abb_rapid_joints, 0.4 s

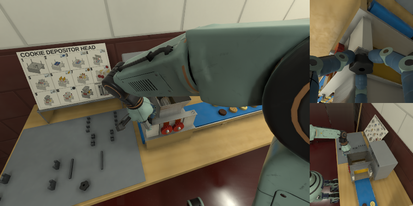R joints -28 3 109 -26 61 39, 387 118 996, 13 -27 -95, 99 5 12, 28, tips 0 -18 146, 17 10 145, -24 14 146. Torso joints 184. Base. Camera 56 187 1437, 68 -21 -70, -29 -96 0
MoveAbsJ [-28.4,3.2,109.1,-26.2,61.5,39.3], vmax, fine, tool0;
g_MoveTo 27.7;
Set_thumb [0.0,-18.5,145.8];
Set_index [17.2,9.7,145.3];
Set_middle [-23.8,13.5,146.0];
Set_torso [184.5];
Set_base [0.0,0.0,0.0];

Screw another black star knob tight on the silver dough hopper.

MoveAbsJ [-28.7,-0.4,115.4,-29.7,53.5,27.7], vmax, fine, tool0;
g_MoveTo 13.1;
Set_thumb [0.0,-5.3,139.1];
Set_index [0.5,0.8,135.7];
Set_middle [-6.3,4.1,137.0];
Set_base [0.1,0.0,0.0];
